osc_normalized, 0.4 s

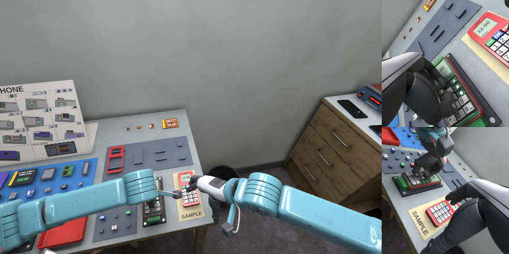R 348 51 908, -11 14 -98, 57 82 6, 96, tips 15 -12 123, 21 106 124, 4 106 125. L 341 221 850, -20 -1 -98, -86 -48 18, 4, tips 18 -33 106, 18 -60 108, 6 -44 69. Base. Camera 119 22 1455, 68 19 -71, 27 -96 0

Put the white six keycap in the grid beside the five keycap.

[0.000, 0.000, 0.000, 0.000, 0.000, 0.000, -1.00, 0.000, 0.000, 0.000, 0.000, 0.000, 0.000, 0.000, 0.000, 0.000, -0.040, 0.097, 0.097, 0.001, -0.030, -0.014, 0.92, 0.000, 0.000, 0.000, 0.003, -0.007, -0.001, 0.000, 0.001, 0.012, 0.000, 0.000, 0.000]
